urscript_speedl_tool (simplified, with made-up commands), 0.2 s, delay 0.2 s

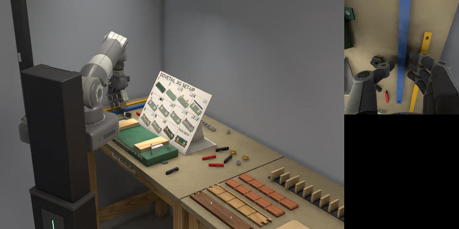R -282 1002 2403, 0 100 0, -59 0 81, 36, tips 0 -31 176, 30 28 178, 0 29 178, -30 28 178. Base. Camera 1053, 0 40 91, 100 0 0

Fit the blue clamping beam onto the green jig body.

speedl(in_tool([0.000, 0.002, 0.053, 0.00, 0.00, 0.00]), a=5)
rq_move(194)
set_thumb([0.000, 0.000, 0.000])
set_index([0.000, 0.000, 0.000])
set_middle([0.000, 0.000, 0.000])
set_ring([0.000, 0.000, 0.000])
set_base([0.000, 0.000, 0.00])
